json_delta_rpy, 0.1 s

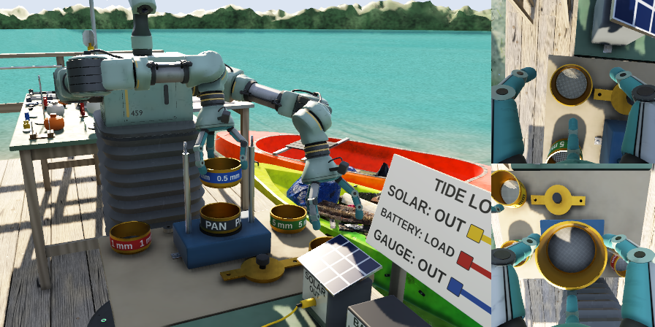R 490 92 224, 28 -1 -96, -48 -86 -13, 100, tips 0 -62 147, 50 27 147, -50 26 147. L 663 308 120, 38 3 -93, 54 -82 19, 122, tips 0 70 147, 60 -35 147, -60 -34 147. Base. Camera 1502 -247 579, -88 36 -31, 38 93 0

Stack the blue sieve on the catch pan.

{"right": {"position": {"x": 0.2, "y": 0.2, "z": -12.9}, "grip": 0.60}}
